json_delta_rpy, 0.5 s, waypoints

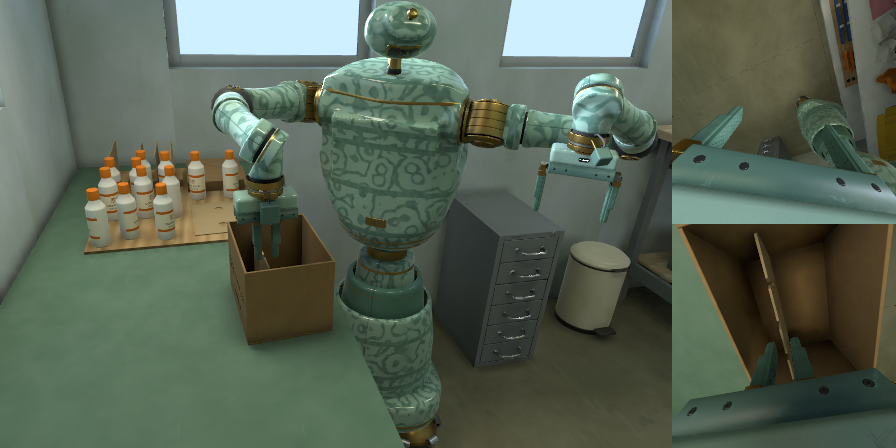R 609 -85 149, -1 0 -100, -64 76 0, 20. L 359 440 238, 0 0 -100, 0 -100 0, 110. Base. Camera 1366 332 617, -85 -31 -43, -36 93 4

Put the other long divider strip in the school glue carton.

{"right": {"position": {"x": 0.0, "y": 0.1, "z": 57.1}}, "left": {"position": {"x": -0.1, "y": -0.1, "z": 0.0}}}
